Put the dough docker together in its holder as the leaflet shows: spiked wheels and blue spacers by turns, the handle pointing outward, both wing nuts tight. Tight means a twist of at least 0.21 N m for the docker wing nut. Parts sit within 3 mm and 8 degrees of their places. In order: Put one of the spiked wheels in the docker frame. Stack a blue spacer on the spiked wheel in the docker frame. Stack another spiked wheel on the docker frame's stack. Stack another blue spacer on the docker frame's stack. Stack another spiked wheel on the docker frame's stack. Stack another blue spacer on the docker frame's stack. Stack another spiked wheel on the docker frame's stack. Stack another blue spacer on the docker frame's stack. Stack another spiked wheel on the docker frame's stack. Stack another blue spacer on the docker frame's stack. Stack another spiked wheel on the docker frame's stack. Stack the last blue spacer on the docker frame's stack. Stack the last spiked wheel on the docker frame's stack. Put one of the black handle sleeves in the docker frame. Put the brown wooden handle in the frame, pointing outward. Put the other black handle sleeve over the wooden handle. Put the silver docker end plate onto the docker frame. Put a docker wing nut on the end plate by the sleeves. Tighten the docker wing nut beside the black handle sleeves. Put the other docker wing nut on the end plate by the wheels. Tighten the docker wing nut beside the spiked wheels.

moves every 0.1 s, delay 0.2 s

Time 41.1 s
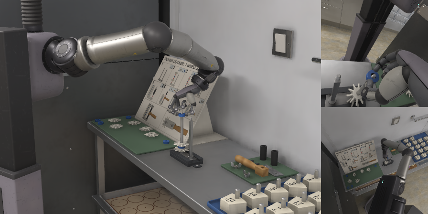C515 R524614637493593463401499516011t514522591i515554592m505538553r492536546e503544606

R499549501
R499552500
R499543500500500499500
R499529500
R499515500
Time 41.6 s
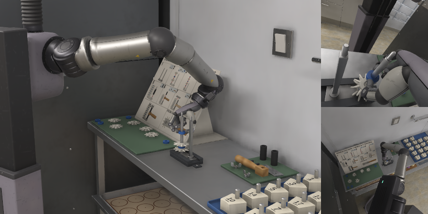C515 R524631638493593463401499516011t514522591i515554592m505538553r492536546e506548612

hold
hold
R499500500
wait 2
R499499500t500502499i500497499
R499498500t500501500i500499500
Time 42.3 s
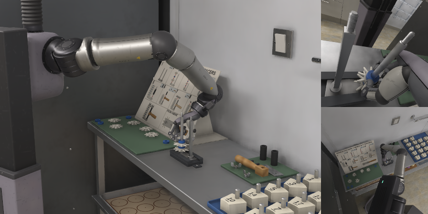C515 R524637638494593463401500516011t514523591i515554592m505538553r492536546e507551616

Rt500498500i500502500
R499496502t500496501i500503500
R500489507t500495500i500504500
R499482516t499493500i499508499m500499502r500499502
R488482533501501500500t498490500i498512499m500500505r500499504
R474488549m500500506r500499504
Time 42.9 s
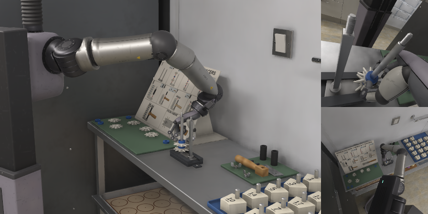C515 R524636638494593463401500516016t514519591i515558592m505538553r492536546e507551616

R460496559502502499500t498495500m500500505r500499505e501493523
R451502563502502499500t500498500m500500505r500499505e500495526
R446505564503503499500
R444507564503503499500r500500503
R443507564503503499500m500500501
